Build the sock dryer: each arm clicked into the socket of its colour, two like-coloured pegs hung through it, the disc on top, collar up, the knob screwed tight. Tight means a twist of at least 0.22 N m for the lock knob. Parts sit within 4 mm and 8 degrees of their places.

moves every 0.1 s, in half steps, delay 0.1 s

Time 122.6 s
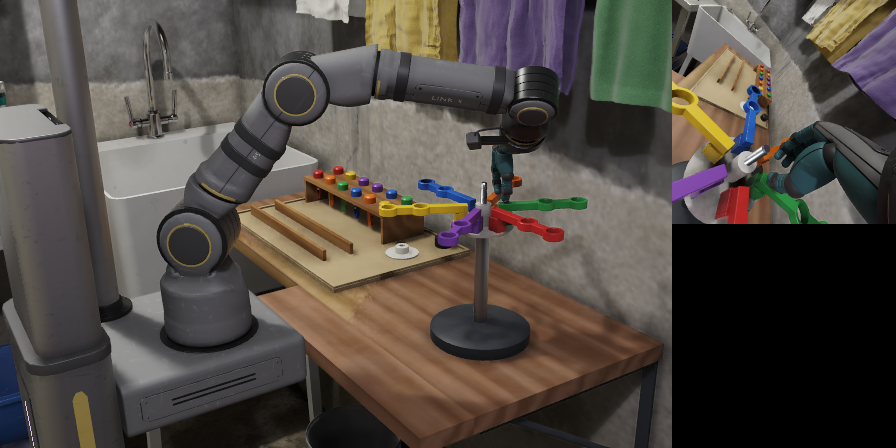C520 R561598543501599512502488599019t512525604i518556606m503556606e486551517

R502486500t502494502
R500488498t500499500
Rt499503499
Rt499504499
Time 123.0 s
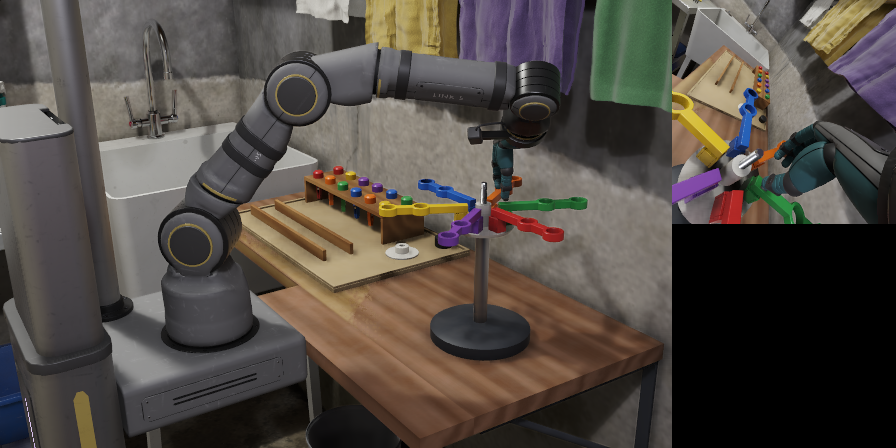C520 R561596543501599513502487599024t514519606i518556606m503556606e486551517

Rt499503499
R500496502t499500499i499501499m501501499
R499476506t499494500i499507500m501507500
R496458516500500502500t500494500
R484470546498502502500i500505500m500505500
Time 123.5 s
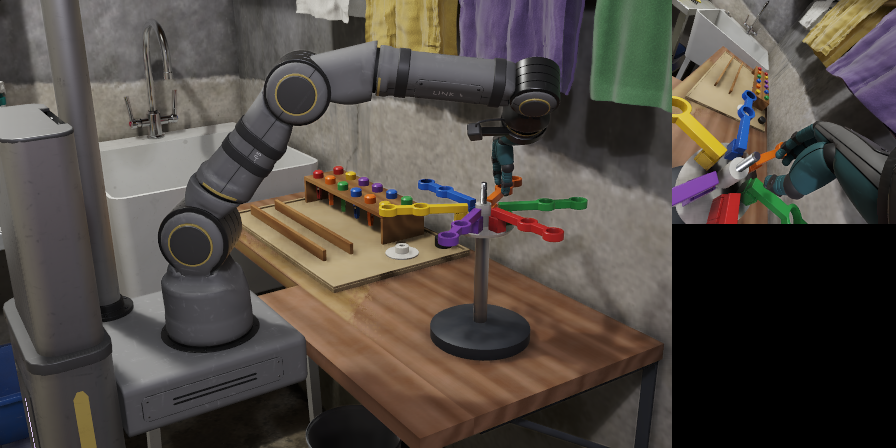C520 R561594544501599513502487599028t513520605i517559605m504559605e485550517

R469498583498504502500
R459524608496506499500
R456534615496506499500
R456538615496506499500
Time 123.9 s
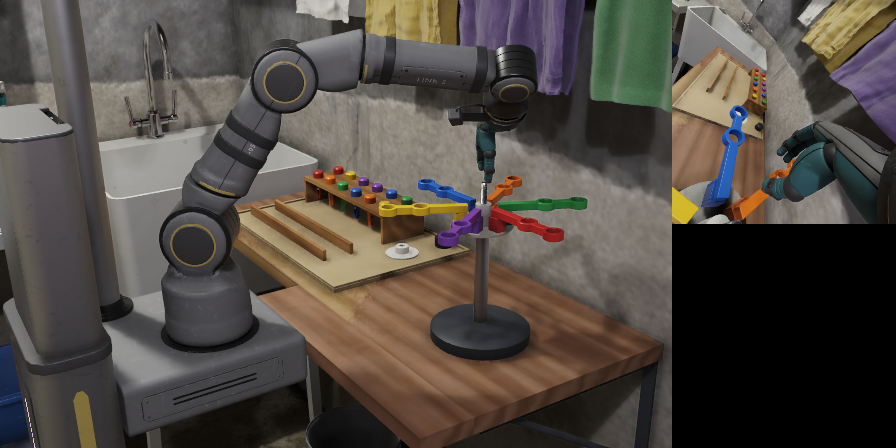C520 R556594558500599511505489599033t513517605i517562605m504562605e481547521

R456538617496504501500
R456538617496504501500
R456538617496504499500
R456538615496504499500
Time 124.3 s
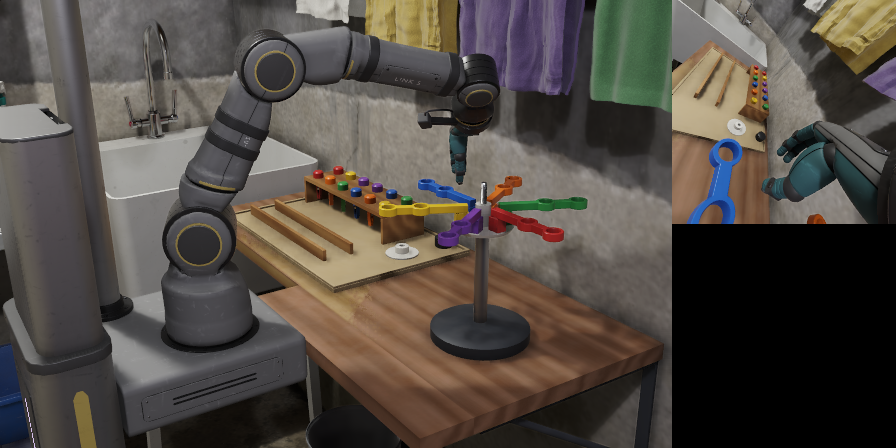C520 R548601578500600508508492599033t513517605i517562605m504563605e475544526

R456538615496506499500
R456538615
R456538615498506500500
R456538615498504500500
